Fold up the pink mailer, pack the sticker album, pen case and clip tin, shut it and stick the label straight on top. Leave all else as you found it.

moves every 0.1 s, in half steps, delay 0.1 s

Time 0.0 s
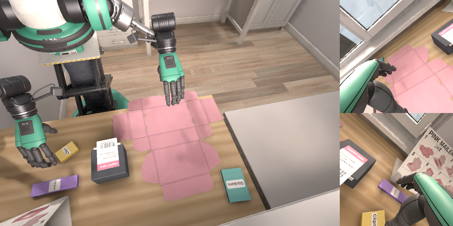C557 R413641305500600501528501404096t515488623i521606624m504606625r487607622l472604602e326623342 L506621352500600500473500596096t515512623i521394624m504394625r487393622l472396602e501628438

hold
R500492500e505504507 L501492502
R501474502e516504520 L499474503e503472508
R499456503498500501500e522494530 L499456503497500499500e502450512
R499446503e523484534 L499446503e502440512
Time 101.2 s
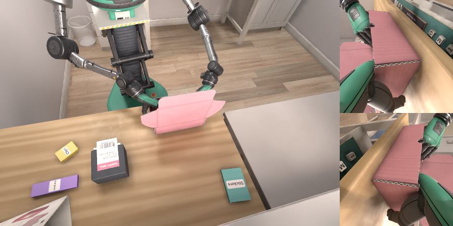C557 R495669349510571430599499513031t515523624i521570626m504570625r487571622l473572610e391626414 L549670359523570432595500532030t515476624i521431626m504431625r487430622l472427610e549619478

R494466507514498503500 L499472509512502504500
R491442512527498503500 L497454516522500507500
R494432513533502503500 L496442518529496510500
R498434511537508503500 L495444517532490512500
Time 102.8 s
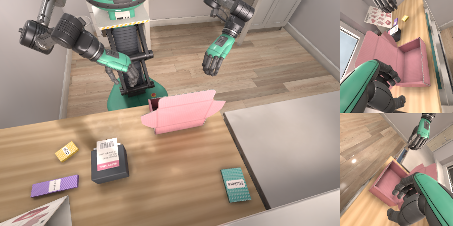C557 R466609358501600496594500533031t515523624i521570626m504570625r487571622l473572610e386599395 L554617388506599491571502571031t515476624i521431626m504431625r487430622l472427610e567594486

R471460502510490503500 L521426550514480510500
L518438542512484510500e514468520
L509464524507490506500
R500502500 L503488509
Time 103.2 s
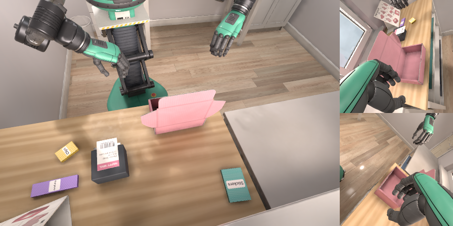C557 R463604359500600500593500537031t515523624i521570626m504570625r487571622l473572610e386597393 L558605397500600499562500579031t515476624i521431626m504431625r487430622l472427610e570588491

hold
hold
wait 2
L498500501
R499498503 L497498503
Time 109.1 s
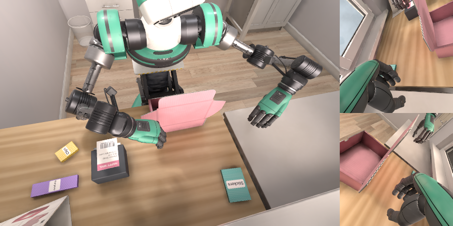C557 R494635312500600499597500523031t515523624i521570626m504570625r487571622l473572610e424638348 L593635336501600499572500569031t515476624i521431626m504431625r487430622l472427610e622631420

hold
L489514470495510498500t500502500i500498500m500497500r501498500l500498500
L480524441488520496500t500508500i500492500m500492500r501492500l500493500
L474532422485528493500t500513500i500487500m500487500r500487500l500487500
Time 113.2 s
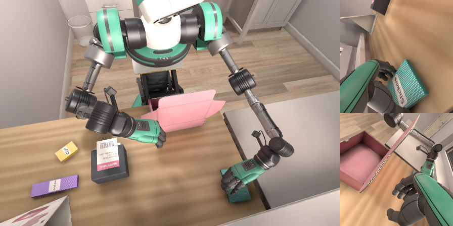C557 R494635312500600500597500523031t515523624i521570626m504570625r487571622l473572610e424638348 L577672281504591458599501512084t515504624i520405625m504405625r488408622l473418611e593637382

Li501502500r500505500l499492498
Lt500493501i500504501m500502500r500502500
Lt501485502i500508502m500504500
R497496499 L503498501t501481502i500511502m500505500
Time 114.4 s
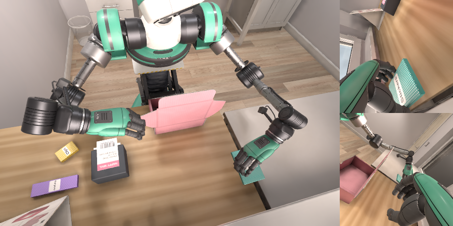C557 R480610308535593509591464522031t515523624i521570626m504570625r487571622l473572610e414630349 L588654299513591460595500531078t515500625i521405625m503409625r488412622l472411609e609638400

R478464498503500486500 L550482590501472502500
L552482590503472501500
L554482589502474499500
L552484590502474499500
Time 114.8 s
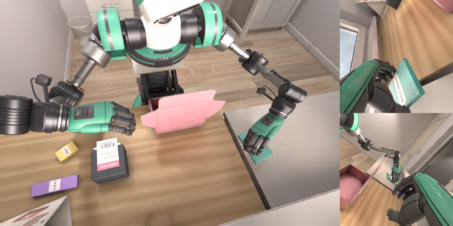C557 R477605308541591510588458521031t515523624i521570626m504570625r487571622l473572610e414629349 L599650318521591463587500549078t515500625i521405625m503409625r488412622l472411609e619636421

R500500500 L548484585500474500500
L544482580501476502500e519456599
L540484573503478501500e502492580
L538486569502480499500e488524560
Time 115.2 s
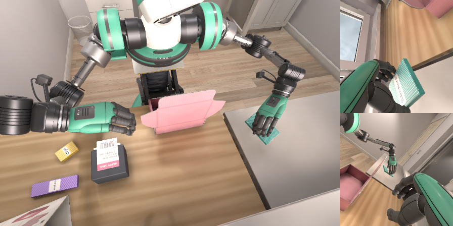C557 R477605308541591510588458521031t515523624i521570626m504570625r487571622l473572610e414629349 L609646335526591467577501564078t515500625i521405625m503409625r488412622l472411609e623630442

L531492548502484499500e486528537
L516496522e493510515
hold
hold
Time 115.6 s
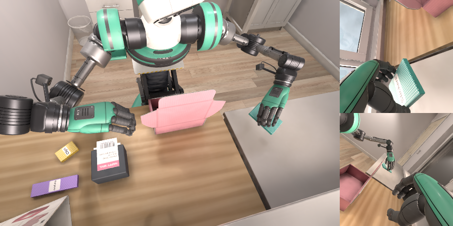C557 R477605308541591510588458521031t515523624i521570626m504570625r487571622l473572610e414629349 L613645342529591470572500569078t515500625i521405625m503409625r488412622l472411609e621633447

Lm502501500l500499500
B497498502
B488493505
B477487509
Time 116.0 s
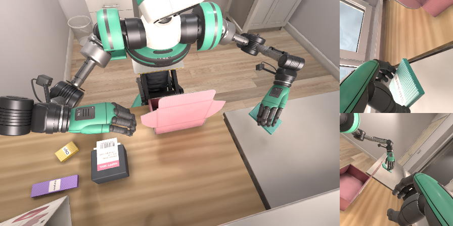C557 R477605308540591511588458522031t515523624i521570626m504570625r487571622l473572610e413629350 L613646343529591471572500570078t515500625i521405625m504409625r488412622l472409609e620633449

B467481513
L495492508 B459476517
B453472520
Lt502486501i497514501l500501500 B449469522
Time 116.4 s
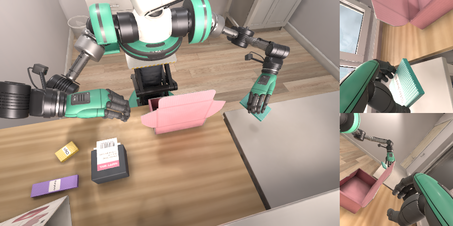C557 R470605322540591513587458526031t515523624i521570626m504570625r487571622l473572610e404629360 L603645363530591472568500573078t515500625i522405625m504409625r488412622l472410609e606633469

B447467523
B447467523
B449469522
B453472520
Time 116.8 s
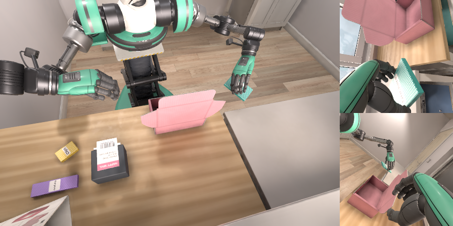C557 R459605339539591515585458532031t515523624i521570626m504570625r487571622l473572610e392629372 L589645389532591474563500577077t516500625i520405625m504410625r488412622l473411609e586633494

B460477517
B468482513
B478487509
B489493505
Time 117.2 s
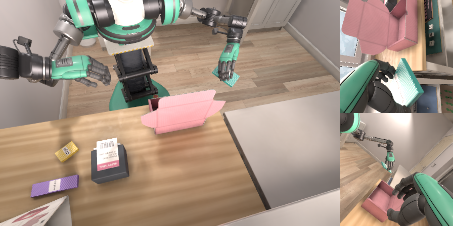C557 R451605350539591517584458535031t515523624i521570626m504570625r487571622l473572610e383629380 L580645405534591475560500580077t516500625i520405625m504410625r488412622l473411609e572633510

Lt499486501i499513501l500499500
hold
hold
hold
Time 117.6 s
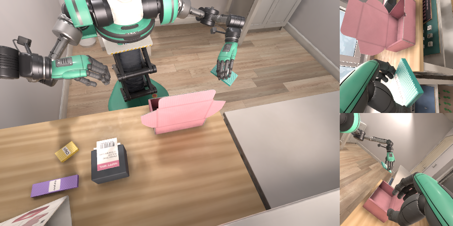C557 R452605349538591517584458535031t515523624i521570626m504570625r487571622l473572610e383629380 L580645405533591475560500580077t515500625i520405625m504410625r488412622l472409609e571633511

hold
hold
hold
hold
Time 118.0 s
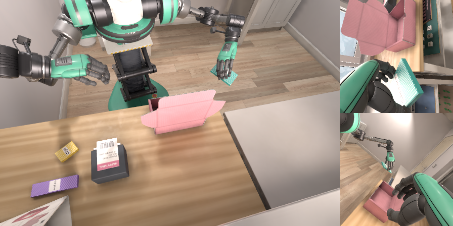C557 R452605350539591517584458535031t515523624i521570626m504570625r487571622l473572610e383629380 L580645406533591475560500580077t515500625i520405625m504410625r488412622l473410609e571633511

hold
L495498498500502500500
L471498479500510500500
L446498458500518500500
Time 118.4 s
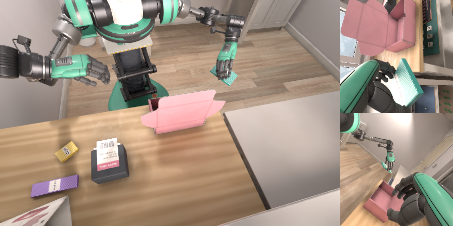C557 R452605350538591517584458535031t515523624i521570626m504570625r487571622l473572610e383629380 L578645404533591474562500578077t515500625i520405625m504409625r488412622l473410609e572632510

L428498443500524500500e522470456
L422498437500526500500e514504433
L416498435498528501500
L414498434498528501500
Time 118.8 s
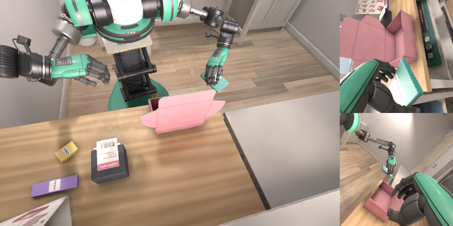C557 R452605350538591517584458535031t515523624i521570626m504570625r487571622l473572610e383629380 L562645391528591469575499566077t515500625i520405625m504409625r488412622l473410609e575631496

L413496432498530501500
L416496433498530501500
L416496433498528501500
L415496436498528501500
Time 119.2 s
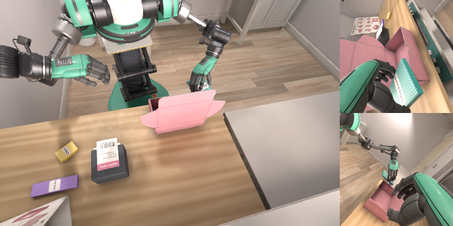C557 R452605350538591517584458535031t515523624i521570626m504570625r487571622l473572610e383629380 L543645376520591464588500548077t515500625i520405625m504409625r488412622l473410609e571638475

L416498435499528498500
L416498435500528500500
L423498441498526501500
L435498449498522501500
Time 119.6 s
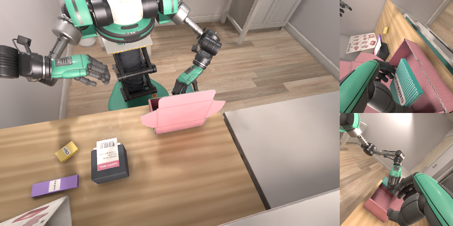C557 R452605350538591517584458535031t515523624i521570626m504570625r487571622l473572610e383629380 L525645362513591460596500530077t515500625i520405625m504409625r488412622l473410609e563639456

L462498471498512501500
hold
L500498500
hold
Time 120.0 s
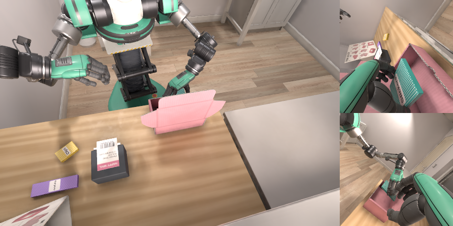C557 R452605350538591517584458535031t515523624i521570626m504570625r487571622l473572610e383629380 L520645359510591459597500524077t515500625i520405625m504409625r488412622l473410609e560638451

L500502500
L497528499i500513501m500500501l500501500
L496556495
L496574495
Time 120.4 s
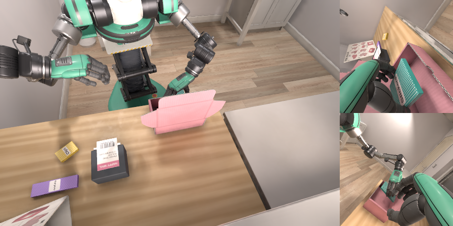C557 R452605350539591517584458535031t515523624i521570626m504570625r487571622l473572610e383629380 L520651358510591459597500524077t515500625i521405626m504409626r488412622l473411609e560641452

L497578499
L500576500
L501568502
L501550502
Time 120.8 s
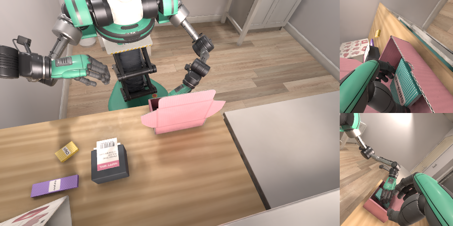C557 R452605350539591517584458535031t515523624i521570626m504570625r487571622l473572610e383629380 L520667358510591459597500525077t515500625i521405626m504409626r488412622l473411609e558647457

L500532500
L500516500
hold
hold
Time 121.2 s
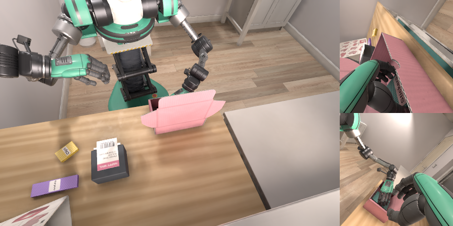C557 R451605350539591517583458535031t515523624i521570626m504570625r487571622l473572610e383629380 L520670358510590458597501525078t514500625i521406626m503409625r488412622l473411609e558648458

R489512483501512502500t500497500i500503500m500503500r500503500l500503500 Lt501490501i499510501l500499500
R479524465502524506500t500492500i500509500m500509500r500508500l500509500 L500506500t500497500i500503500m500500501
R471532455505532507500t500486500i500514500m500514500r500513500l500512500 L500504500t500501500i500499500m500499500
R469534450503534508500t500483500i500517500m500517500r500515500l500513500 L499498498t500501500i500499500m500498500r500498500
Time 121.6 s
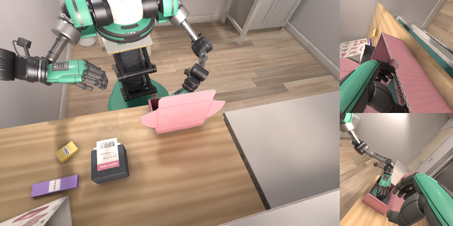C557 R448609344538592513589460522046t515517624i521578626m504578625r487578622l473580610e378630382 L519670358509590458597501524079t514501625i521405625m503410625r488412622l473409609e558648458

R468536448503536508500t500485500i500514500m500514500r500514500l500510499 L500478500t500501500i500498500m500497500r500497500l500499499
R468536448503536508500 L500452500t500502500i500498500m500496500r500496500l500498499
R466536449503538508500l500505498 L500428500t500506499i500495500m500493500r500492500l500493497
R467536450503538508500 L498418501t501508498i500493499m501488500r500489500l499489495
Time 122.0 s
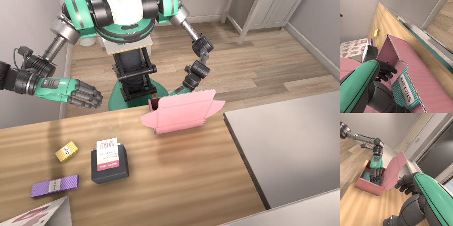C557 R441617332535593506594465496074t515502624i521591626m503591625r487592622l473591609e372632386 L520662358510591459597500524086t514504625i521401625m503405625r488407622l473407608e559645455

R469536450503536508500 L499422503t501506499r500490500l499489495
R468536448503536508500 L501436502r500492500l500494497
R468538448503538508500 L500464500
R468536448503538508500 L500488500l500499500
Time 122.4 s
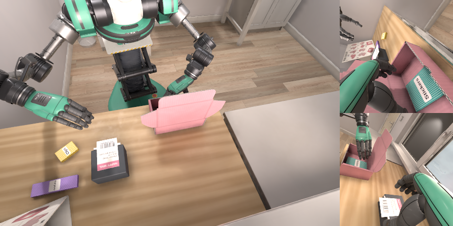C557 R434625321531595499591471470075t515502624i521592626m504591625r487592622l473590609e367632389 L520649358510591459597500524096t515511624i521396624m504395625r488396622l472397603e559640451

R469536450503536508500
R469536450503536508500
R469538450503536509500
R468536448503538509500
